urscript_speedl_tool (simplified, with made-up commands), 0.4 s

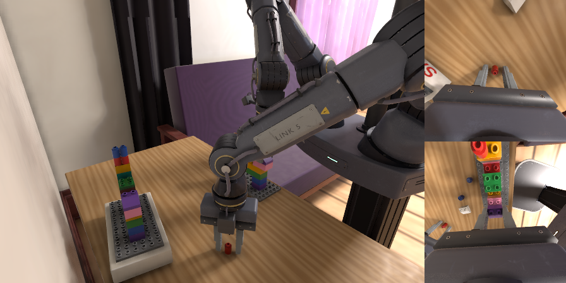R 145 335 623, 0 100 0, 78 0 62, 31. L 30 436 398, 0 100 0, 98 0 -21, 32. Base. Camera 455, -1 42 91, 100 1 0

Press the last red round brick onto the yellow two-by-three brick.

right: speedl(in_tool([0.002, -0.001, 0.011, 0.00, 0.00, 0.00]), a=5)
right: rq_move(254)
left: speedl(in_tool([0.000, 0.000, 0.001, 0.00, 0.00, 0.00]), a=5)
left: rq_move(254)
set_base([0.000, 0.000, 0.000])
